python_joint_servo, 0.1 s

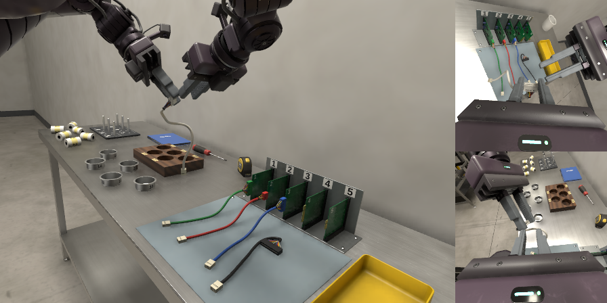R joints 37 119 -40 125 -19 41 -91, 438 -296 324, 44 67 -60, 80 -60 -8, 20. L joints 94 2 -79 76 -57 19 -64, 454 -253 312, -13 -72 -68, -80 -33 50, 27. Torso joints 781. Camera -124 -493 378, 94 18 -29, 21 -98 6
right.servo_j([0.640, 2.072, -0.699, 2.183, -0.340, 0.710, -1.591])
right.gripper.move(0.020)
left.servo_j([1.634, 0.031, -1.377, 1.331, -1.000, 0.324, -1.121])
left.gripper.move(0.027)
torso.move(0.781)

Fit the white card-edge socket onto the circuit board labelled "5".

right.servo_j([0.662, 2.065, -0.717, 2.190, -0.350, 0.690, -1.484])
left.servo_j([1.584, 0.047, -1.344, 1.350, -0.995, 0.275, -1.000])
left.gripper.move(0.000)
